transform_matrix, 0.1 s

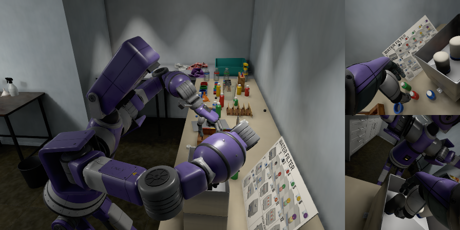R 440 -91 262, 0 2 -100, -94 33 1, 45, tips 15 17 124, 24 77 125, 6 77 125, -10 40 66. L 438 200 273, 0 1 -100, -99 17 0, 45, tips 15 -16 124, 24 -77 125, 6 -77 126, -10 -40 66. Base. Camera 460 -735 818, -17 89 -43, 98 17 -4
right matrix: -0.328 -0.945 -0.002 0.440 -0.945 0.327 0.017 -0.091 -0.016 0.007 -1.000 0.262; gripper: 0.045; thumb: 0.015 0.017 0.124; index: 0.024 0.077 0.125; middle: 0.006 0.077 0.125; ring: -0.010 0.040 0.066
left matrix: -0.170 -0.985 -0.002 0.438 -0.985 0.170 0.008 0.200 -0.007 0.004 -1.000 0.273; gripper: 0.045; thumb: 0.015 -0.016 0.124; index: 0.024 -0.077 0.125; middle: 0.006 -0.077 0.126; ring: -0.010 -0.040 0.066
base: 0.000 0.000 0.000

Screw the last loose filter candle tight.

right matrix: 0.120 -0.993 0.007 0.440 -0.993 -0.119 0.007 -0.091 -0.006 -0.008 -1.000 0.256; thumb: 0.015 0.016 0.124
left matrix: -0.170 -0.985 -0.003 0.438 -0.985 0.170 0.007 0.200 -0.006 0.004 -1.000 0.273; thumb: 0.016 -0.016 0.124
